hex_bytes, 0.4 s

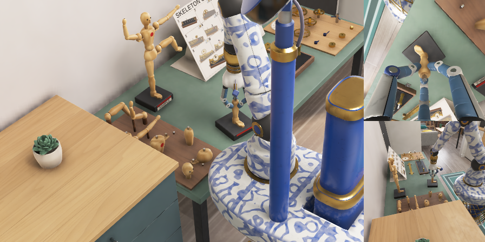R 91 1265 1535, -1 100 0, -83 -1 55, 15, tips 0 -16 145, 14 8 145, -13 7 145. Base. Camera 2121, -5 65 75, 100 8 0

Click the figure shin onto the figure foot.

80680A80F800800800D908006E388395D8CB8DF6A98BE8D9800800800
